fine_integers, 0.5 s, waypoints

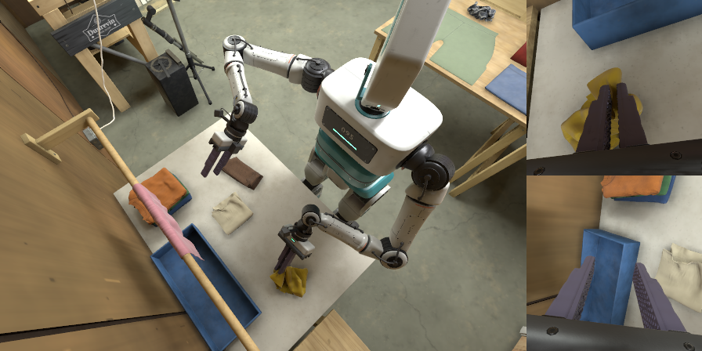R 522 -250 290, 71 2 -70, -70 -3 -71, 50. L 526 144 87, 69 21 -70, 4 -97 -25, 9. Base. Camera 611 214 1152, -24 -35 -91, -78 62 -4
52215,-24975,28952,-17821,17206,-7235,4959,52649,14413,8720,-26863,854,-10740,874,0,0,0

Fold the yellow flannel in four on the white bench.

52219,-24982,28942,-17814,17183,-7253,4959,52644,10382,5819,-26056,1405,-10403,460,2,1,1
